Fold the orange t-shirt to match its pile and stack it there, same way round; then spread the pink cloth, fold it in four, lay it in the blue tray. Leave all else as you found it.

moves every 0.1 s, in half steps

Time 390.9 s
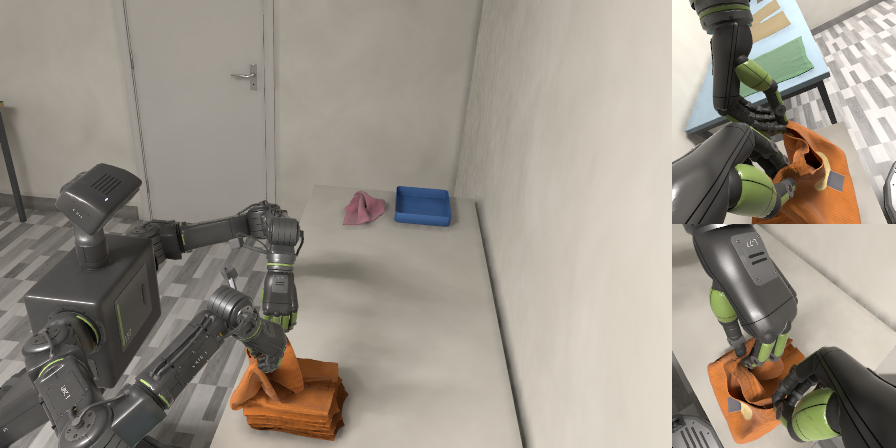C528 R469705483468591526591522536000t516548621i521556624m504557625r488553621l472555609e418681406 L473705505485599506486492599000t516455622i520442625m504445624r488448621l472446610e462683594

R518510502496510500500 L513512506502490500500
R519508504498508500500 L515510506502490500500
R519508504498508500500 L515510506504490500500
R518506502498510500500 L513508506504488501500
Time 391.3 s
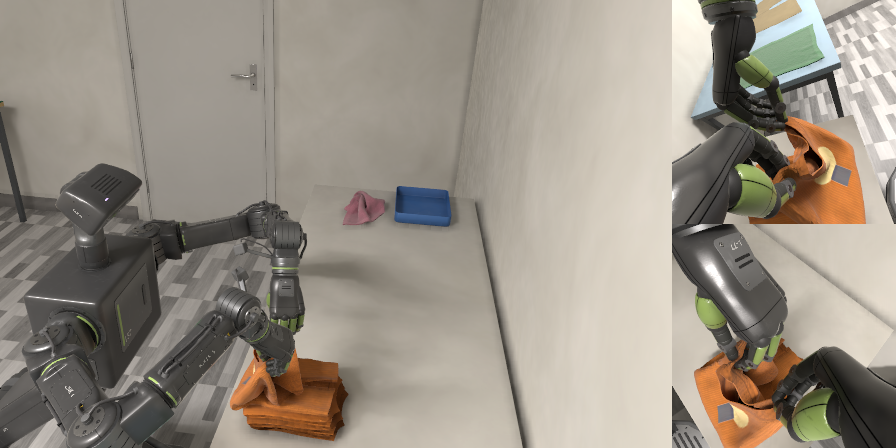C528 R473707483468591526592523530000t516548621i521556624m504557625r488553621l472555609e420681407 L476707506485599507479490597000t516455622i520442625m504445624r488448621l472446610e462683595

R516506502498510502500 L513504506504484503500
R515504504497510504500e509492509 L513502508504482503500
R517504504497510504500e512488513 L513504508505480505500
R517502504498508502500 L513504508505478505500
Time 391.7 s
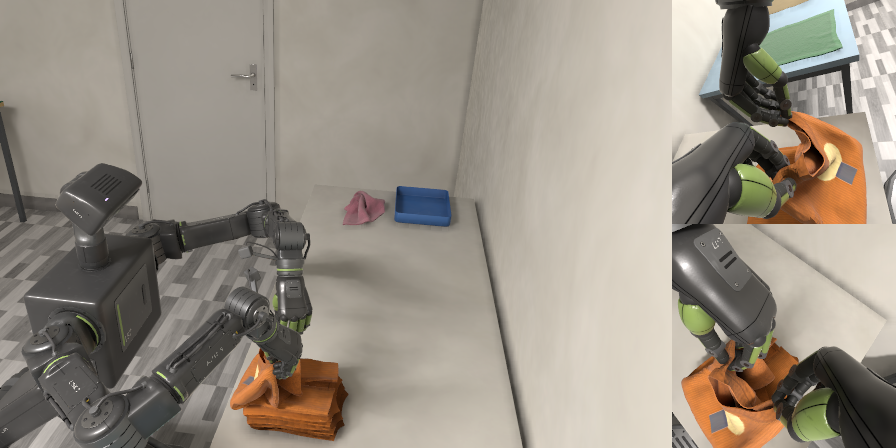C528 R477708484468591527594527522000t516548621i521556624m504557625r488553621l472555609e422680409 L479709507480598508467486593000t516455622i520442625m504445624r488448621l472446610e462682595

R515502504498508502500 L515502508505478505500
R515502504498508502500 L515502508505478505500
R514502502498508502500 L513502508505480505500
R513502504497508504500 L513502510504482503500
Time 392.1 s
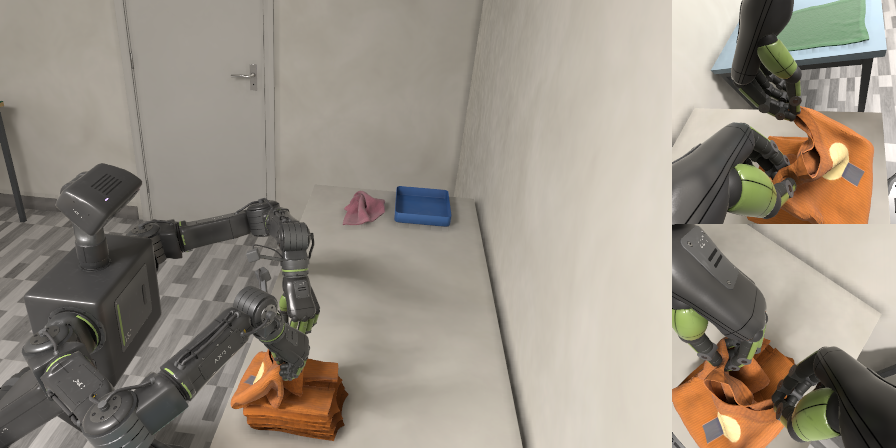C528 R482709484468591527594529515000t516548621i521556624m504557625r488553621l472555609e424679411 L483710509474596508451480585000t516455622i520442625m504445624r488448621l472446610e461681595

R513502504497508504500 L513500510504482503500
R513500504498508502500 L513500510503480506500
R511500505498508502500 L513500508502482504500
R511498505498506502500 L511500509504484503500
